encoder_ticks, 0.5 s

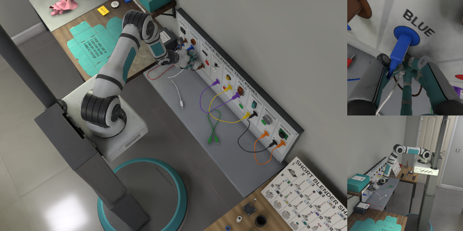R joints -28 75 90 48 -36 93, 679 200 145, 73 -12 -68, -36 -91 -23, 4, tips 0 -9 140, 6 -2 139, 5 8 140, -3 13 142, -11 -9 142. Torso joints 956. Base. Camera -69 -649 1692, 25 38 -89, 75 -66 -7
1735,2902,3073,2593,1634,3107,4,0,-9,140,6,-2,139,5,8,140,-3,13,142,-11,-9,142,956,0,0,2048

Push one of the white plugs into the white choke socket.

1732,2900,3079,2589,1628,3115,0,0,-13,140,7,-2,136,4,5,136,-2,6,136,-6,-3,135,956,1,0,2047
